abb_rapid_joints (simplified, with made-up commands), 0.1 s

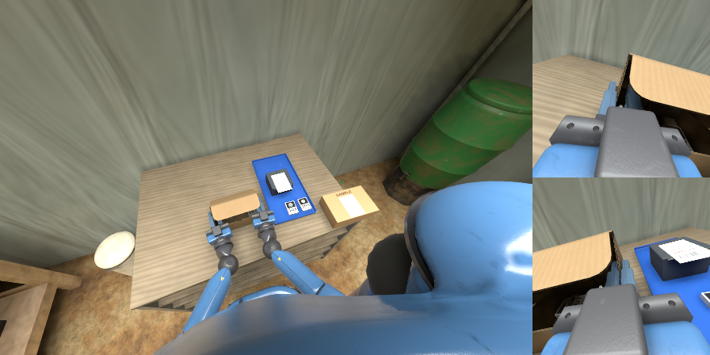R joints -27 -15 92 -116 -31 122, 517 -109 916, 100 -1 3, -1 -100 -6, 6. L joints -35 -13 91 -106 -44 114, 509 93 916, 99 11 3, 11 -99 6, 20. Torso joints 712. Base. Head -17 52. Camera 102 -22 1631, 59 -18 -79, -29 -96 0
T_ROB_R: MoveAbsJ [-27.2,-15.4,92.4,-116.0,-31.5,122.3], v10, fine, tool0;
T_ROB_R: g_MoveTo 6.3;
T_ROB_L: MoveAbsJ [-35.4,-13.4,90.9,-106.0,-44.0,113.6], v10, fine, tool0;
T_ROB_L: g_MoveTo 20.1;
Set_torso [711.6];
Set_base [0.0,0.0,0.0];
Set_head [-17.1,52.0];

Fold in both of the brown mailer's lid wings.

T_ROB_R: MoveAbsJ [-27.2,-15.4,92.5,-115.6,-31.5,121.9], v20, fine, tool0;
T_ROB_R: g_MoveTo 0.3;
T_ROB_L: MoveAbsJ [-35.4,-13.4,91.0,-105.9,-44.0,113.5], v10, fine, tool0;
T_ROB_L: g_MoveTo 35.3;
Set_base [0.1,-0.1,0.0];
